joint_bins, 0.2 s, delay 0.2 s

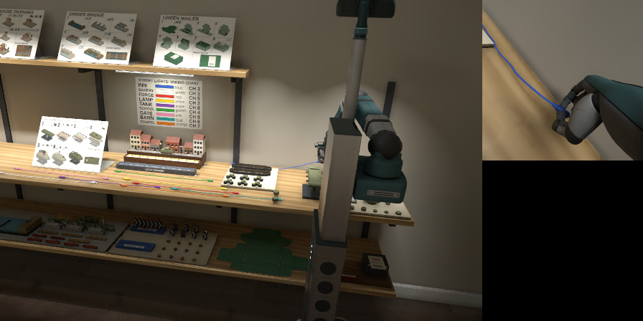R joints -102 65 72 5 0, -106 686 84, 0 1 -100, -22 98 1, 0, tips 18 36 106, 19 56 108, 6 44 63. Torso joints 787. Base. Camera -282 -1367 822, -13 93 -35, 99 15 4

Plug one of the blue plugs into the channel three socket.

130 106 137 140 128 0 128 128 128 128 128 128 128 128 128 128 128 128 128
